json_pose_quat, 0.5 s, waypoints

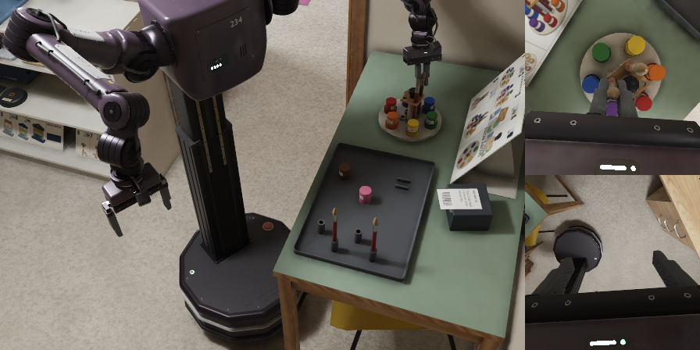R 424 -418 430, 0 0 -100, 0 -100 0, 110. L 263 624 160, 28 -13 -95, -42 -91 1, 12. Base. Camera 1310 -626 1447, -59 35 -73, 57 82 -8
{"right": {"position": [0.424, -0.418, 0.430], "rotation": [0.000, 1.000, 0.000, -0.001], "gripper": 0.110}, "left": {"position": [0.263, 0.624, 0.160], "rotation": [0.036, 0.965, -0.210, 0.152], "gripper": 0.012}, "base": [0.000, 0.000, 0.000]}

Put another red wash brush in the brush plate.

{"right": {"rotation": [0.000, 1.000, 0.000, 0.000]}, "left": {"position": [0.263, 0.624, 0.157], "rotation": [0.034, 0.965, -0.210, 0.152], "gripper": 0.027}}
